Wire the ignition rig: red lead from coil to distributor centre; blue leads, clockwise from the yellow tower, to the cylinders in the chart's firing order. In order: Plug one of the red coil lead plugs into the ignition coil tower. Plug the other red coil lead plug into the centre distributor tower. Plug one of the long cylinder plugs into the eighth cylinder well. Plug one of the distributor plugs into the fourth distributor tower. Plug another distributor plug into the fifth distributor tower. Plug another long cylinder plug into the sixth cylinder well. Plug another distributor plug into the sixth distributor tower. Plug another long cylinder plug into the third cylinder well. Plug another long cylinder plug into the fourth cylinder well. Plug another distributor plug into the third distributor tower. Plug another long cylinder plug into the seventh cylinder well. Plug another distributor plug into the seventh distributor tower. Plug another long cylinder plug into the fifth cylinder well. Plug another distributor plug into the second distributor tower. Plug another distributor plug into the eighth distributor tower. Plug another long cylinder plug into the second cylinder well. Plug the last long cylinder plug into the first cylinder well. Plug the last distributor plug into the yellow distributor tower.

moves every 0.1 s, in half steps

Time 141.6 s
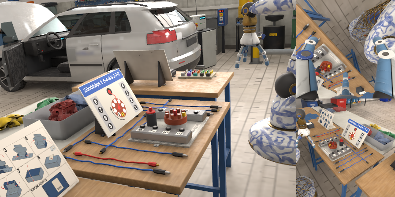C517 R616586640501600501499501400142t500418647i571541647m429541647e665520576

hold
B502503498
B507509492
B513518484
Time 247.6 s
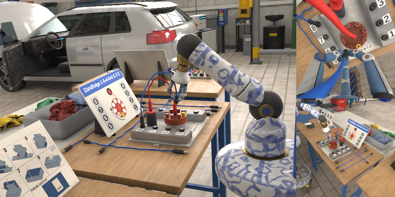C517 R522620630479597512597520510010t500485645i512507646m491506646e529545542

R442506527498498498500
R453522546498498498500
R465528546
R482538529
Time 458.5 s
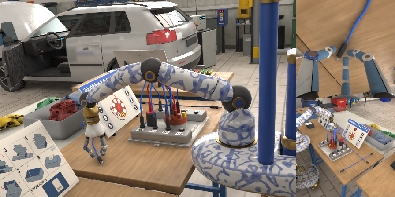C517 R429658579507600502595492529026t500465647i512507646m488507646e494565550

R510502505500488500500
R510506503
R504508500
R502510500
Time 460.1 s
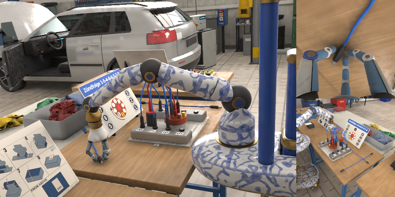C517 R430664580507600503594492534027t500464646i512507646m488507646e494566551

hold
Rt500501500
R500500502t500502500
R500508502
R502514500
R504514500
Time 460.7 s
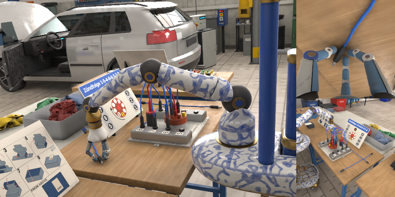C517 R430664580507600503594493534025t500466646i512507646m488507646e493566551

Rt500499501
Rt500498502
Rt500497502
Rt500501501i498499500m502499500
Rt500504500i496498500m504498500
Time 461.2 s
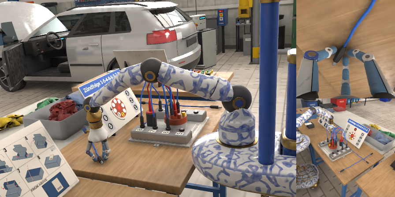C517 R430664580506600502594494534025t500466646i512507646m489507646e494565551

hold
Ri496498500m504497500
Rt500504501i496497500m504497500
Ri496497500m504497500
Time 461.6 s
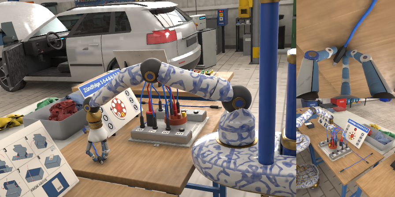C517 R430664580505600502594494534018t500467646i508505647m492505647e494565551

Ri496498500m504498500
Rt500505500
Rt500506500
Ri497499499
hold
Rt500506500
hold
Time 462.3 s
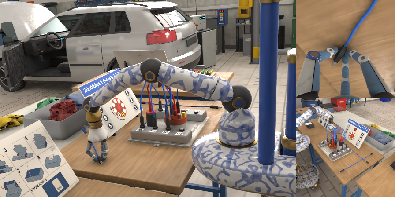C517 R430664579505600502594495534014t500469647i507503648m494503648e494565551

Rt500506498i491496495m508496495
Rt500516494i479489486m521489486
Rt500525489i469483474m531483474
Rt500527487i467482469m533482469
Rm533483470
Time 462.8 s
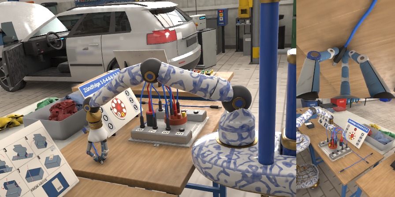C517 R430665580506600502594494534009t500472646i505501647m495501647e494565551

Ri468483470
hold
hold
R504502502
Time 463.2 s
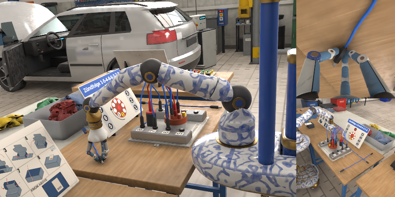C517 R430665580506600502594493534009t500473645i505501647m495501647e493566551

R504492500
R502470498500496500500
R500448494498492504500
R505430484494484508500
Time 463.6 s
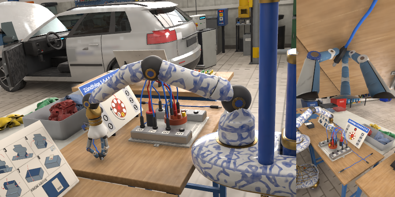C517 R431659579506600502593494537008t500473645i505501647m495501647e495562550

R511418475491474512500
R524414459493466514500
R535418444495462514500
R550430435497462510500
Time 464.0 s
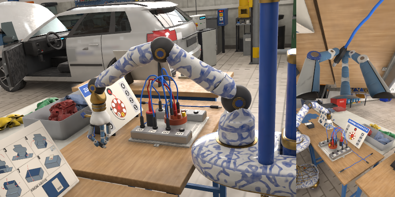C517 R435641570496600498581505558008t500473645i505501647m495501647e507543548

R562442433498464504500
R572454436498468500500
R581464438498468498500
R591474447496464496500
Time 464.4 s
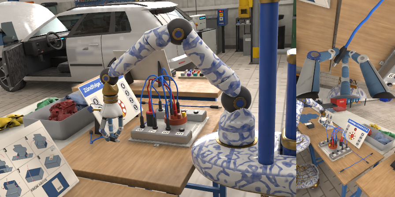C517 R450631556494600496564507577008t500474645i505501647m495501647e523529543

R598484457492458494500
R602494468486452493500
R606498474482446495500
R603502480480442499500
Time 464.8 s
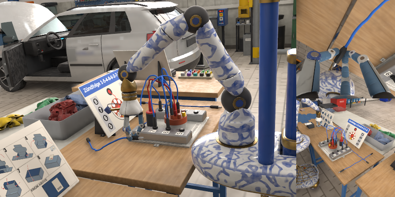C517 R472629548500599486533513593008t500474645i505501647m495501647e538520545

R599504487476440503500
R592506501474444503500t500524489
R587504513474450505500
R583500527473456509500
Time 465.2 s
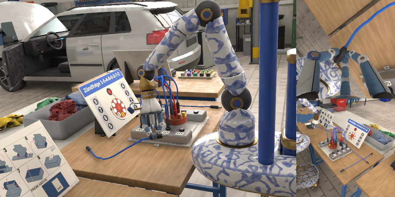C517 R493630546505595470492530595008t500474645i505501647m495501647e549517548

R578498536471460510500
R574492544469466514500
R571488548467474520500
R569482552466480528500
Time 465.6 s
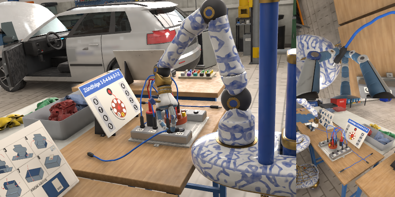C517 R509628554503587451464547581008t500474645i505501647m495501647e554516552

R565476554468486534500
R561470553470492542500
R557468553473498549500
R551470553479504555500
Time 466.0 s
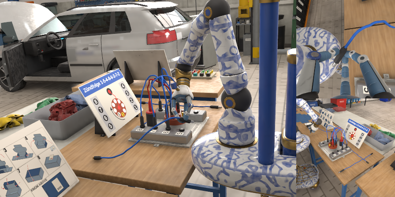C517 R522621564482572433443548567008t500474645i505501647m495501647e558516558

R547472555483510561500
R541478560489520563500
R536486568495528564500
R530498580501538562500
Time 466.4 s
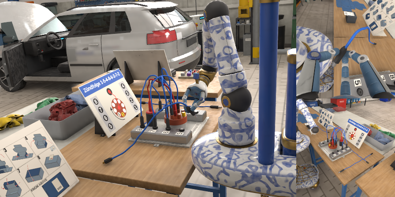C517 R530616577443548433435524572008t500474645i505501647m495501647e560520571

R523512589503546558500
R513526597503548552500
R499538596503548546500
R479546589500542538500
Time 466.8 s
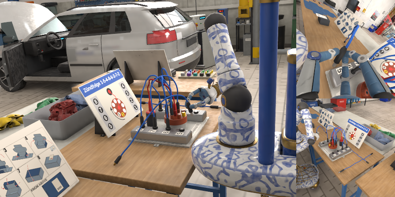C517 R532618595413523456455502589008t500474645i505501647m495501647e565534596

R464552576496532530500e519586585
R465558554495522520500e526576566
R478556533495516512500
R489544515
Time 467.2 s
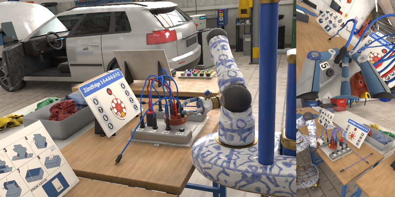C517 R526629610403503474474497597008t500474645i505501647m495501647e569551612

R494530504500504500500
R496514500
R498504500
hold
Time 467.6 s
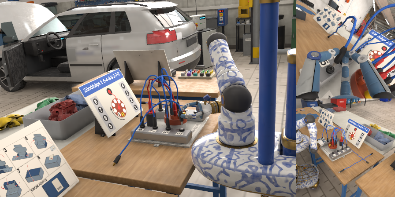C517 R525634611403502477477497597008t500474645i505501647m495501647e570554614

hold
hold
hold
hold
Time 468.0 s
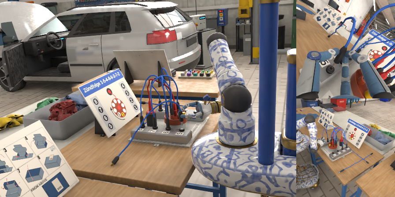C517 R525634611403502477477497597008t500474645i505501647m495501647e570554614

hold
hold
hold
hold
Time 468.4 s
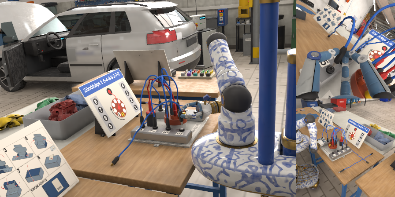C517 R525634611403502477477497597008t500474645i505501647m495501647e569554614

R500500500498500502500
R500506500496500506500
R500510500496500508500e521520513
R500512500496500508500e529524514
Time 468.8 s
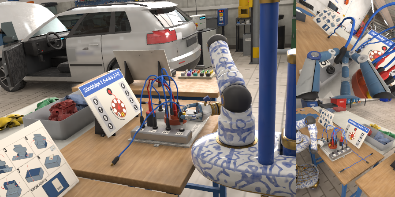C517 R524635611403498477477499597008t500474645i505501647m495501647e571557616

R502512498494500508500e525526513
R500512498
R500510500
R500510500
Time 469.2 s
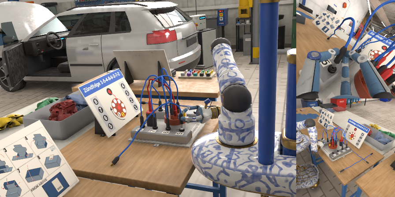C517 R525638611403494477477501597008t500474645i505501647m495501647e575561618

R500510500
R500508500
R500508500
R500508500
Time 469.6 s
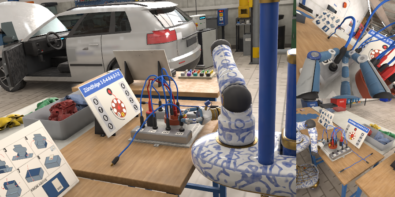C517 R525640611403494477477501597008t500474645i505501647m495501647e575563619

R500508500
hold
hold
hold
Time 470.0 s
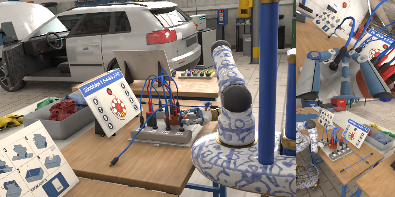C517 R525641611403494477477501597008t500474645i505501647m495502647e575564619

hold
hold
R500504500
R500508500
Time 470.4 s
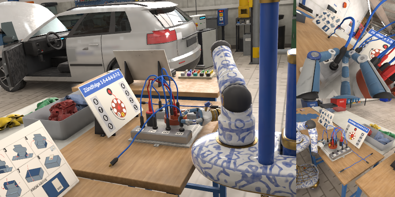C517 R525641611403494477477501597008t500474645i505501647m495502647e575564619

R500510500
R500512500
R500512500
R500514500
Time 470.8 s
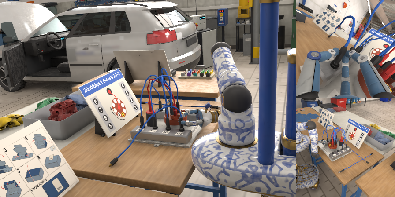C517 R525643611403494477477501597008t500474645i505501647m496502647e575566620

R500516500500500498500
R502518502
R502518502
R500516500
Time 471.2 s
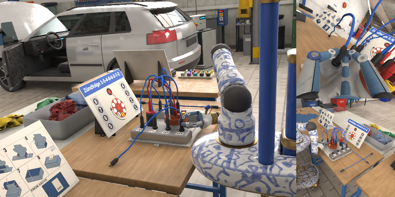C517 R525645611403494477477502597008t500474645i507501647m497501646e575568621

R500516500
R502516502
Rm529483472
Ri464484469m528484472
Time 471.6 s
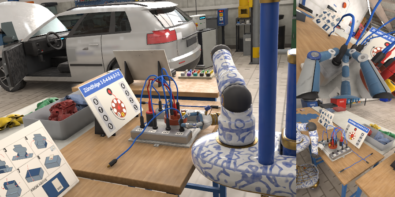C517 R525646611403494477477502597008t500473645i509500648m500500645e575570621

R502510500
hold
hold
R502508500t500515494i476489484m518489485
R502504500t500503499i495498498m503498498
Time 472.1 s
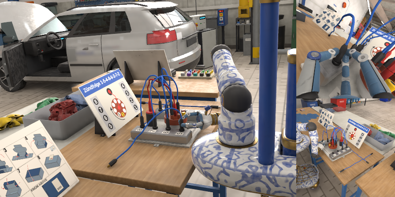C517 R525646611403494477477502597008t500473645i509500648m500500645e575569621

R502502500t500499500i501500500m499500500
R504498500t500499500i501501500m499501500
R512494503t500499499i501500499m499501499
R524490503502498498500t500498499i501501499m498501499
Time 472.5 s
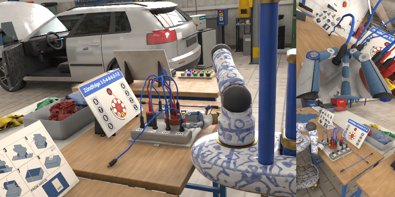C517 R526645611403495477477501597014t500471646i511502649m497502646e576568621

R540474502500494492500t500492500i506505499m491505500
R550454497499486482500t500489501i512510499m483509501
R547430485498480470500t500492501i514512499m480511501
R538414470494474458500t500497501i510509499
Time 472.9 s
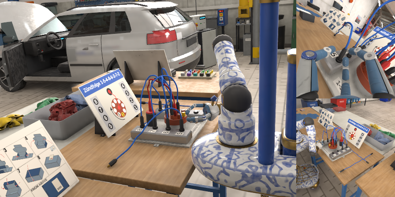C517 R534639611404505471471504596032t500463646i518507647m487507646e576554614

R517412453487468447500t500502501
R497418440481464439500t500503501
R478430435477464437500t500504500m498501500
R466444434478468435500t500504500
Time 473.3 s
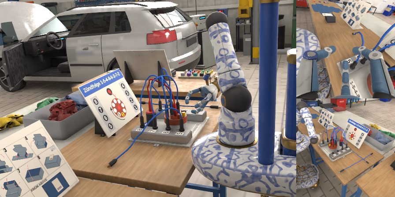C517 R537620597427540446456533584046t500464647i525514646m476514646e564528589

R457462436482472433500t500505500
R451478437488476431500t500505500
R445490439498480434500t500505500
R439500439507482436500t500503500
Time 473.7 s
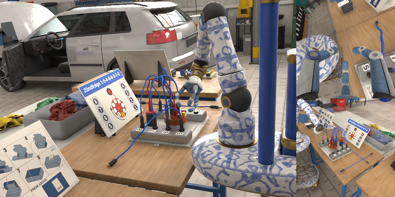C517 R528616584465564431468560573043t500470647i525514646m475514646e557519569

R431508436517486443500
R425514436525492449500
R419520440530504458500
R413526445534516466500
